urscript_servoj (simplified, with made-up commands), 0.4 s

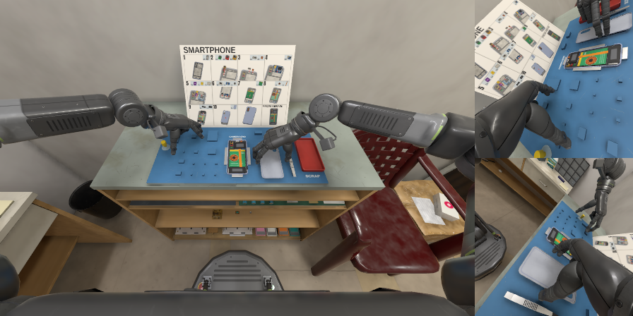R joints 91 49 -97 102 114 -54 -48, 430 -119 41, 0 1 -100, -2 100 1, 86, tips 15 -4 124, 24 97 125, 6 97 125, -10 41 66, -21 39 59. L joints 107 53 -117 106 89 -36 9, 495 178 53, 0 0 -100, -71 71 0, 96, tips 16 12 123, 24 -105 125, 6 -106 125, -10 -40 66, -22 -39 60. Torso joints 290. Base. Head 0 50. Camera 90 0 493, 61 0 -79, 0 -100 0
right: servoj([1.5817, 0.8467, -1.6967, 1.7836, 1.9907, -0.9377, -0.8310])
right: rq_move(26)
right: set_thumb([0.015, -0.004, 0.124])
right: set_index([0.024, 0.097, 0.125])
right: set_middle([0.006, 0.097, 0.125])
right: set_ring([-0.010, 0.041, 0.066])
right: set_little([-0.021, 0.039, 0.059])
left: servoj([1.8717, 0.9232, -2.0442, 1.8514, 1.5527, -0.6281, 0.1510])
left: rq_move(0)
left: set_thumb([0.016, 0.012, 0.123])
left: set_index([0.024, -0.105, 0.125])
left: set_middle([0.006, -0.106, 0.125])
left: set_ring([-0.010, -0.040, 0.066])
left: set_little([-0.022, -0.039, 0.060])
set_torso([0.290])
set_base([0.000, 0.000, 0.0000])
set_head([-0.0017, 0.8744])

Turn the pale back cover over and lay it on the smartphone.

right: servoj([1.5696, 0.8411, -1.7369, 1.7791, 1.9807, -0.8889, -0.8389])
right: rq_move(38)
right: set_thumb([0.015, -0.002, 0.124])
right: set_index([0.024, 0.094, 0.126])
right: set_middle([0.006, 0.096, 0.125])
right: set_ring([-0.010, 0.040, 0.066])
right: set_little([-0.021, 0.039, 0.060])
left: set_thumb([0.015, 0.012, 0.123])
left: set_index([0.024, -0.106, 0.124])
left: set_middle([0.007, -0.106, 0.125])
left: set_ring([-0.010, -0.040, 0.065])
left: set_little([-0.021, -0.039, 0.060])
set_base([0.000, 0.000, -0.0001])
set_head([-0.0039, 0.8723])
